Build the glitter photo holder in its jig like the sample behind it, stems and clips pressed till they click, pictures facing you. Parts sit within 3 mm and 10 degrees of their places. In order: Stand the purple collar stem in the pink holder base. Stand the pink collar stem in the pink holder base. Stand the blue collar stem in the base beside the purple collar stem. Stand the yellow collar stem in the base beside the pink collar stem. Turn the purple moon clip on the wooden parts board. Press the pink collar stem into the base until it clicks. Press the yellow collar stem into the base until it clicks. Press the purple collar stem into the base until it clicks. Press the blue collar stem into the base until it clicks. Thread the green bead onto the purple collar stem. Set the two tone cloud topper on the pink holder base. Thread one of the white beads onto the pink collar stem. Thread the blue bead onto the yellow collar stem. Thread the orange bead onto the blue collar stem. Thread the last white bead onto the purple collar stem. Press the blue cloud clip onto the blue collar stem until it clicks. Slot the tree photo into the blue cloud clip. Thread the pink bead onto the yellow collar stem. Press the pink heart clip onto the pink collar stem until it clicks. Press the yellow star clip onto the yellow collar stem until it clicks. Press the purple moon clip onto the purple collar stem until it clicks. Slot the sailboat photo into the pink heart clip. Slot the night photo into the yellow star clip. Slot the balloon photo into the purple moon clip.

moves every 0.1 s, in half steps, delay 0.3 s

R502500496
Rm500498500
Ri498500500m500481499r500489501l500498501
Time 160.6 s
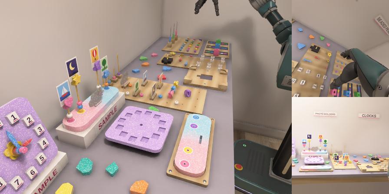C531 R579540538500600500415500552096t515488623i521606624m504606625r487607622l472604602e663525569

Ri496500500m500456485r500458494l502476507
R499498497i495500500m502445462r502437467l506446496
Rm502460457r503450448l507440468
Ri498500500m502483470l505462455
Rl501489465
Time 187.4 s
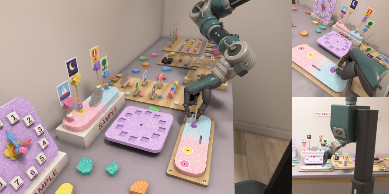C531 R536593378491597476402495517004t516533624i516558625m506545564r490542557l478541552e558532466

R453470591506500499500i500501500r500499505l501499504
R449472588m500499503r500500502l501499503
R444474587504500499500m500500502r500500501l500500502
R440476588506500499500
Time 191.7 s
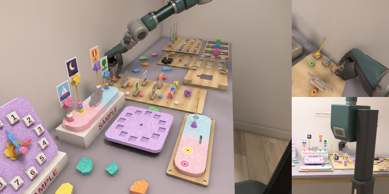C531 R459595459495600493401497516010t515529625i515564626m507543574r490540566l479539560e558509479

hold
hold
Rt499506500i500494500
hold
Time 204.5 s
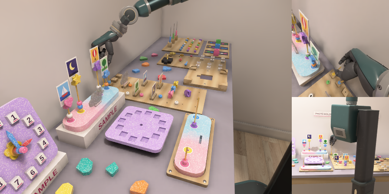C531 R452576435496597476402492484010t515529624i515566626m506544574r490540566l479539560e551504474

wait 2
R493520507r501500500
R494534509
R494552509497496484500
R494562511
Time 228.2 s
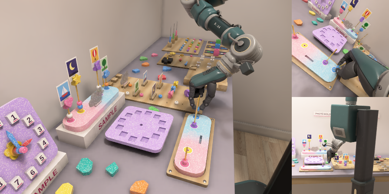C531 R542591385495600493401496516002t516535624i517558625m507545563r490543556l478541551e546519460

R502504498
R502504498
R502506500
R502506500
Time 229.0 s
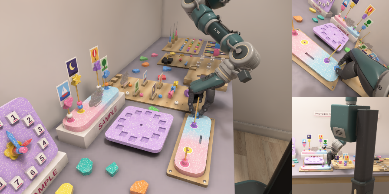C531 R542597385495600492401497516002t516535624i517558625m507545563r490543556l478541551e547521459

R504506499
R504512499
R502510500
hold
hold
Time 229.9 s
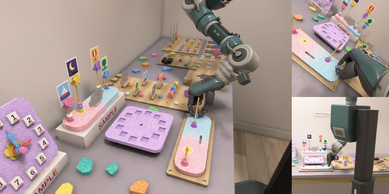C531 R542598385495600492401496516002t516535624i517558625m507545563r490543556l478541551e547522459

R500486502t500498500i500502500
R495478509t500497500i500503500
R486464523498500500500t500498500i500503500m500500502r500499502l500499501
R476454539496500501500t500498500i499503500m500497504r500497503l501497503
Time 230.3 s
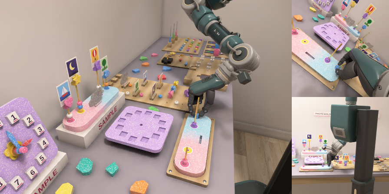C531 R542597385495600492401496516005t516533624i516560626m507545562r490543556l478541551e547522459

R461446558496500501500m500498507r500498506l500498505e532430580
R447446570496500501500t499499500m499499507r500499504e546420587
R434448575496500501500r500500503l500500502
R428454576496500501500r500500502l501500502
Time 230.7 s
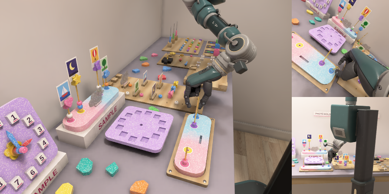C531 R538591389495599491401497516009t516530624i516564626m507544564r490541558l478540552e549516466

R423460572494500501500m500500502r500500502
R419464569494500501500m500500502r500500502
R414466566494500501500m500500502r500500502l500500502
R409468563m500501502r500500502
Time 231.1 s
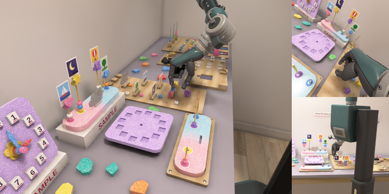C531 R525580405495599488401497516010t515529624i515565626m506543571r490540562l478539556e560501483

R407472559496500501500r500500502l500500502
R404474553494500501500
R401476550494500501500e489482496
R400478546494500503500
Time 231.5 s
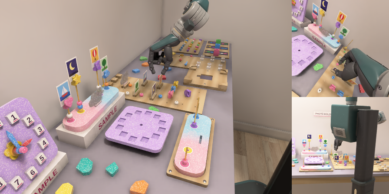C531 R507573419495599484401498516010t515529624i515565626m506543573r490540565l479539559e570494491

R395482539494500503500
R396488532496500501500
R391490527496500501500
R392496521496500503500
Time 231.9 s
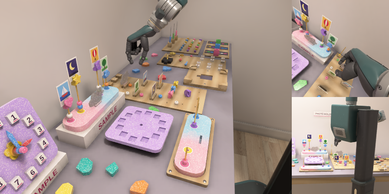C531 R485568430495598480401498516010t515529624i515565626m506544574r490540566l479539560e568491490

R405510513496502503500
R426524507496502501500e448514448
R460540503e460518458
R490546500500500502500
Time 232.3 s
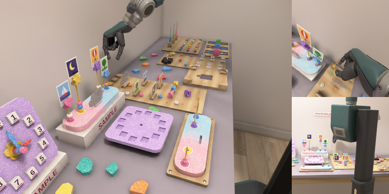C531 R462567436495597477401498516010t515529624i515565626m506544574r490540566l479539560e558491482

R502540502
R504532501
hold
hold
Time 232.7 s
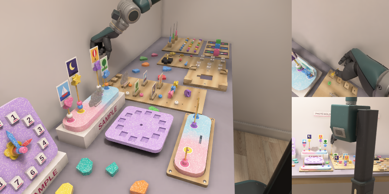C531 R451573437493597475401497516010t515529624i515565626m506544574r490540566l479539560e550495475

hold
hold
hold
hold
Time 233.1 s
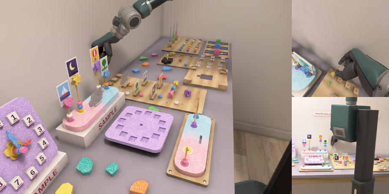C531 R451577437492597475401496517010t515529624i515565626m506544574r490540566l479539560e550496474

R504512497
R506528497
R506546497m500500501
R506556497
R506562499500500498500
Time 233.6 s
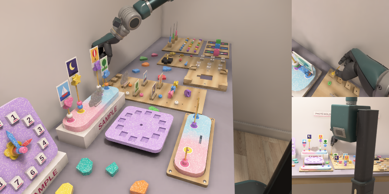C531 R451579437492597475401496517010t515529624i515565626m506544574r490540566l479539560e549497473

R506564499
R506556499e488526476
R506542497
R506528497
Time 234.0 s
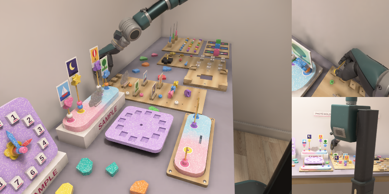C531 R451590437492597475401496516010t515529624i515565626m506543575r490540566l479539560e548502470

R506518499
hold
hold
hold
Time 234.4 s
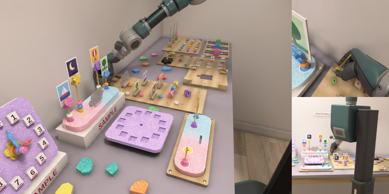C531 R451598437491597475401495516010t515529624i515565626m506543574r490540566l479539560e546507466

Rt500504500i500494500m500501500
R508502497
Rt500504500i500494500
Rt500498500i501494500
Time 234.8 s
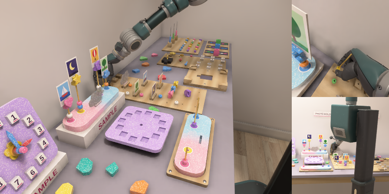C531 R451598437490597476402494516009t515529624i515564626m506543574r490540566l479539560e545508465

Ri501494500
Rt500501500i500497500
Rt501508498i501496498r500500499l500500499
Rt501513497i501493497m500500497r500500497l501500497
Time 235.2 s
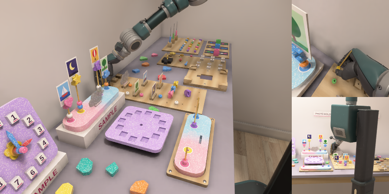C531 R451598437490597476402494516005t515530624i516557626m506543573r490540566l479539560e545508465

Rt501513496i501491496
Rt501511497i502490496m500500497r500500497l501501497
Rm500500497r500500497l501501497
Rm500500497r500500497
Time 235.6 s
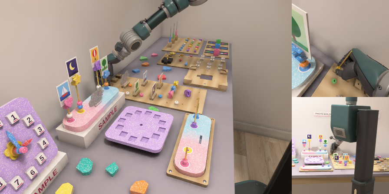C531 R450598437490597476402494517002t515532624i516556626m506543572r490540564l479539558e545508465

Rm500500497r500500497l500500498
R510498496
R510492496m500500497r500501497l500500498
R508478497
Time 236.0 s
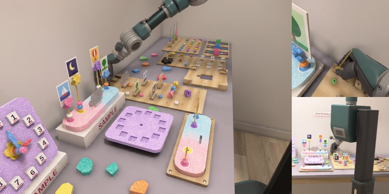C531 R450598437490597476402494517002t515532624i517555625m506544569r490540561l479540554e545508465

R508462497m500500497l500501498
R523450490t501507498i500497499m500501498r499501499
R547446480i500496499
R579458462t500503499r499501499l500501500
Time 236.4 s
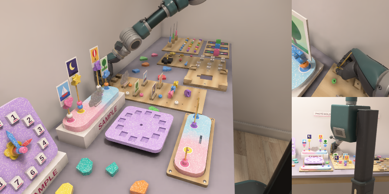C531 R451597437491597476402495517000t516536623i518551624m506544565r491541558l479540552e546507466

R592466447500500498500t500504499i501494498m500500499r500501499
R597476438500500500500t500505499
R594482435500500502500t501506499i501494498r500501499e529498527
R589488431l500500499e519500517
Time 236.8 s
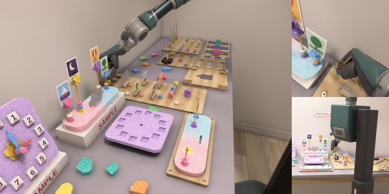C531 R461588432492597475401496517000t515537623i517551624m506545564r490542557l478541551e552502475

R587490428t501506498i501493497e512502510
R584492424500500500500t501507498i501492497
R584492422500500502500
R579494419
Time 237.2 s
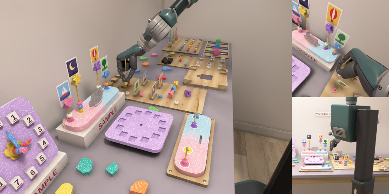C531 R477584421491597476402495517000t515537623i517551624m506545563r490543556l478542551e559501482

R577496417t500504499i500495498
R572498412t500503499i500497499m500500501r500500501l501500501e469522465
R570498411500500502500t500501500i500498500m500500502r500500502l501499502e464526456
R565500409m500500503r500499503l501499503e460530446
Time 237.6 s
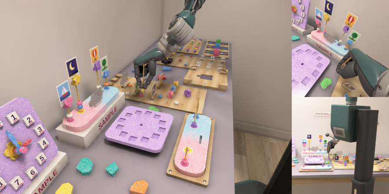C531 R497583403490596476402494517000t515537624i517550624m506545563r490543556l478542550e558504481

R565504407500500502500t500502500m500499503
R560504404t500504499i500497499
R556506403t501505498i501496498e461544416
R550508402502500502500t501504499i501497499e463542407
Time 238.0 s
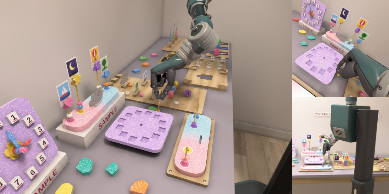C531 R511583384489596476402493517000t515537624i517550625m506544565r490542558l479541553e551510472

R545510401t501505499i501496499m500501499e471544402
R539514410i501494498r500500499l500500499e480540410
R532514425t501506498i501493497m500501498r500501498l500501499e489532425
R523516443500500502500t501508498i501492497m500500498l500501498e494524442
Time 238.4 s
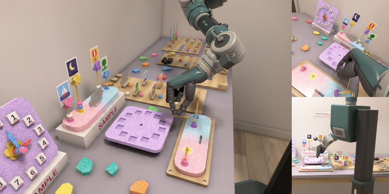C531 R520584367488596476402492518000t515538623i517550625m506544567r490542559l479541554e543519454

R515516457t501509497i501492497m500500498r500501498
R509514472t500502499i500498499
R505512483t500502499i500497499m500500501r500499501l501500501
R503510491i500498499m500500503r500499502l501499502
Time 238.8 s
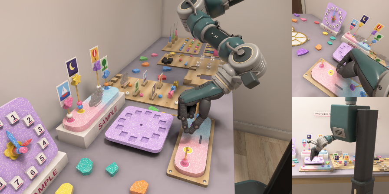C531 R527587349487596477402491518000t515539624i517549625m506545564r490543557l478541552e540527437

R503506495m500499503r500499503l501499502
Rl500499502
Rm500500501
Rm500500501r500500501
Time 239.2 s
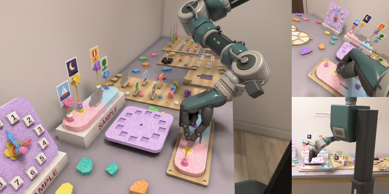C531 R528590346487596477402491518000t515538624i517550625m506544566r490542558l479541553e540529433

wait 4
Rt501501500i501499500m500500501l500500501
Rt500497500i499505501m500500503r500500502l500500502
Rt500492501i498512501m500500506r500499505l501499504
Rt500491501i498514500l501499504
Ri499510500m500500502r500499503
Rm500500501
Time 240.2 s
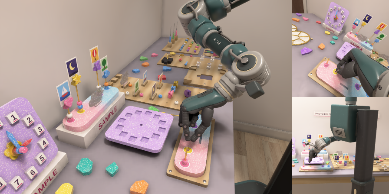C531 R528590346487596477402491518000t515537624i517551625m506544569r490542561l478540555e540530433

Rr500500501
hold
hold
hold
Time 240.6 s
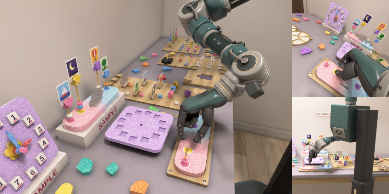C531 R528590346487596477402491518009t515529625i515564625m506544573r490540565l479539559e540530433

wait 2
R502494500
R502486500
R502476500
R502468502
R502458514508500497500e488474510
R505454528515500491500e484464515
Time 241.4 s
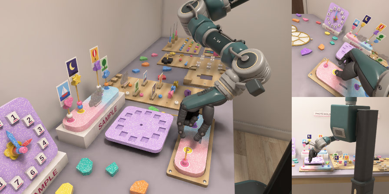C531 R528588346487596477402491518010t515529625i515564626m506544574r490540566l479539559e540529433

R504460536517500491500e487466519
R506472535517500491500e493476517
R506482532513500494500e497482517
R504492524509500494500
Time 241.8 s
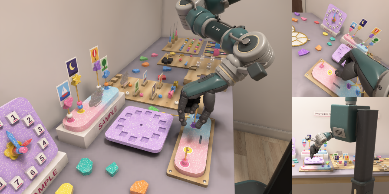C531 R528580351491598483402494517010t515529625i515564626m506544574r490540566l479539559e538524435

R504502513508500497500
R501506506506500499500
R502504502
hold
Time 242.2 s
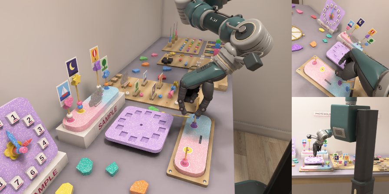C531 R529577357495599491401497516010t515529625i515564626m506544574r490540566l479539559e537520438

hold
R502500500
hold
hold
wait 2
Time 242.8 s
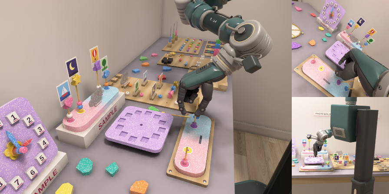C531 R529578358495600493401497516010t515529625i515564626m506544574r490540566l479539559e537520438

R502492500500494500500t500504499i500497499
R502484502500490500500t501508498i501493498m500500499r500500498l500500499
R502480510502484500500t500503500i500498500m499500500r499500500l500500501
R501482516502476500500t500504499i500497499m500500499r500500499l500500499
R498488525502470500500t501507498i501494498m500500497r500500497l500500497
R499494531502464498500t500498501i500501501m500500501r500500501l500500501e514464567
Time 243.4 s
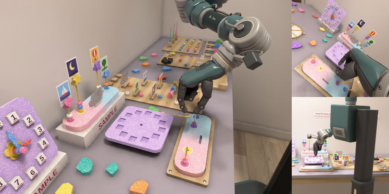C531 R529576359496600493401497512003t515534624i516560624m506544574r490540565l479539559e537519440

R498500533502462498500i499504502l500500502e519462572
R498506533502462500500m500500502r500500502l500500502e525470571
R500510533502462500500t500498500e528472568
R500512533502460500500
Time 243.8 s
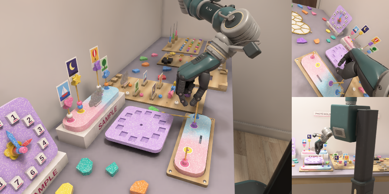C531 R528574364498600494400497492000t516537623i516557624m506544572r490540564l479539558e539513450

R498512533502460502500
R498516533502462502500
R500518533502462500500
R499520531502462500500
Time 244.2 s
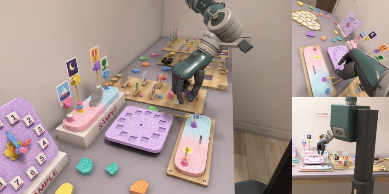C531 R528576372500600495408498461006t515532624i515562626m506544574r490540566l478539560e544507463

R499522531502462500500
R499524531502462502500e519474525
R499528529500462502500
R499530527500464500500
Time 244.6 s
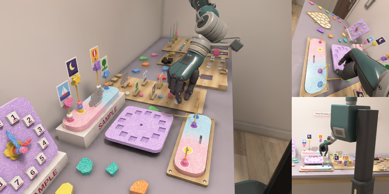C531 R527580378501600497420499440006t515532624i515562626m506544574r490540566l478539560e550503473

R500528522502470500500
R501526516502474502500
R501522508500480502500
R501520506500486500500
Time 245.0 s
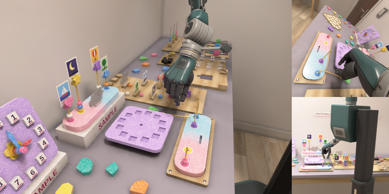C531 R526586385501600498442499419006t515532624i515562626m506544574r490540566l478539560e553499478

R502514502500490500500
R504512499500494500500
hold
hold
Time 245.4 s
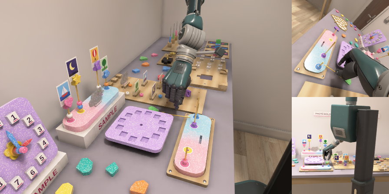C531 R526591388500600499453499412006t515532624i515562626m506544574r490540566l478539560e553497477

hold
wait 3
R503514504
R505530507502502500500
R505540505
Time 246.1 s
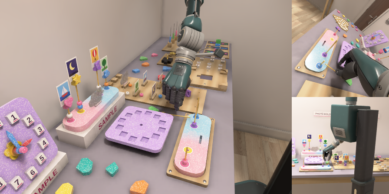C531 R526592388500600499455499411006t515532624i515562626m506544574r490540566l478539560e552497476

R504540501
R504532499500502500500
R502518500
hold
